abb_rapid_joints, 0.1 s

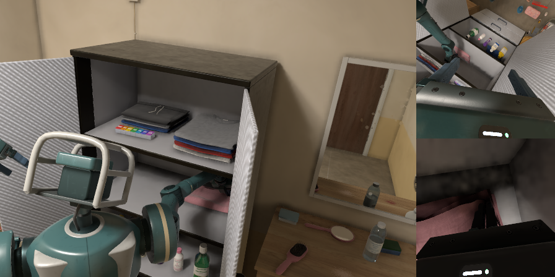R joints 73 18 77 50 110 61 -22, 505 -712 854, 17 -50 -85, -70 -67 25, 5. L joints 130 63 -86 103 -41 88 -160, 363 187 1213, 11 -62 -78, 61 66 -44, 110. Torso joints 325. Camera -732 6 1799, 83 -38 -41, -38 -92 8
T_ROB_R: MoveAbsJ [73.4,18.0,77.1,49.9,110.3,61.4,-22.2], vmax, fine, tool0;
T_ROB_R: g_MoveTo 4.7;
T_ROB_L: MoveAbsJ [130.0,62.8,-85.8,103.5,-41.2,87.8,-160.2], vmax, fine, tool0;
T_ROB_L: g_MoveTo 110.0;
Set_torso [325.5];

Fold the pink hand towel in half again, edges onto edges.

T_ROB_R: MoveAbsJ [73.8,18.3,77.6,49.4,110.6,61.8,-22.1], vmax, fine, tool0;
T_ROB_R: g_MoveTo 0.0;
